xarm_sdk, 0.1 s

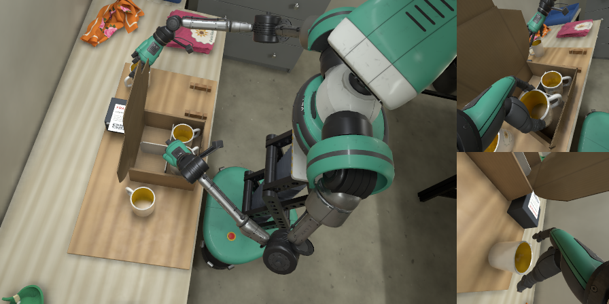R 623 -301 129, 48 -13 -87, 26 96 0, 96, tips 15 -12 123, 24 106 124, 7 106 126, -10 40 66, -21 39 59. L 395 68 174, -17 -22 -96, -76 65 -1, 72, tips 15 -5 125, 23 -94 128, 6 -91 125, -10 -43 56, -22 -41 51. Base. Camera 394 569 1242, -12 -45 -88, -98 -11 19
right.set_servo_cartesian([622.7, -301.2, 129.1, 179.8, 30.0, 164.6])
right.set_gripper_position(850)
right.move_thumb(14.9, -12.2, 123.0)
right.move_index(23.6, 105.6, 124.4)
right.move_middle(6.6, 105.9, 125.6)
right.move_ring(-9.9, 40.4, 66.2)
right.move_little(-21.0, 38.6, 59.1)
left.set_servo_cartesian([395.4, 68.2, 173.6, -179.3, -16.0, -130.7])
left.set_gripper_position(640)
left.move_thumb(15.3, -5.2, 124.6)
left.move_index(23.0, -93.9, 127.5)
left.move_middle(5.9, -91.0, 125.2)
left.move_ring(-10.3, -42.9, 55.7)
left.move_little(-21.9, -41.4, 50.6)
base.move(0.0, 0.0, 0.0)

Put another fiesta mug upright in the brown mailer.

right.set_servo_cartesian([622.9, -301.4, 128.9, 179.8, 30.0, 164.6])
right.move_thumb(14.9, -12.6, 123.1)
right.move_index(23.6, 106.2, 124.4)
right.move_middle(6.6, 106.1, 125.5)
right.move_ring(-9.9, 40.4, 66.4)
right.move_little(-21.2, 38.8, 58.7)
left.set_servo_cartesian([395.6, 68.2, 137.2, -179.2, -15.9, -130.5])
left.set_gripper_position(508)
left.move_thumb(18.4, -53.2, 112.8)
left.move_index(21.0, -77.8, 128.6)
left.move_middle(6.3, -66.7, 121.2)
left.move_ring(-10.6, -42.3, 56.1)
left.move_little(-21.3, -41.0, 51.5)
base.move(0.0, -0.1, 0.0)
